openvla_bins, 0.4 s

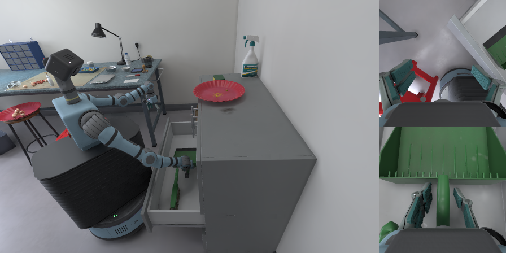R -9 300 1320, 9 37 92, 100 -4 -8, 50. L -296 -129 1537, 8 82 57, 66 39 -64, 120. Camera 1028, -8 -82 -57

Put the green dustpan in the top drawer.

120 101 103 128 128 129 192 128 128 128 128 128 128 255
